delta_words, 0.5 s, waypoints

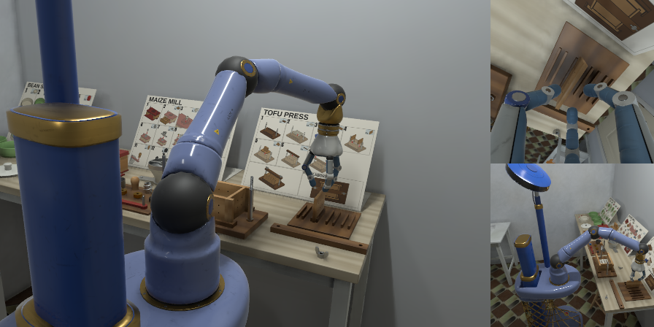R 243 400 1141, 0 100 -1, 91 0 -42, 39, tips 0 -27 146, 24 14 146, -24 14 147. Base. Camera 1363, 1 29 96, 100 -4 0

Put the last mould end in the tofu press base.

R right 1 down 33 near 1 tipaway 0 close 14t500507500i493496500m507496500 B500500500
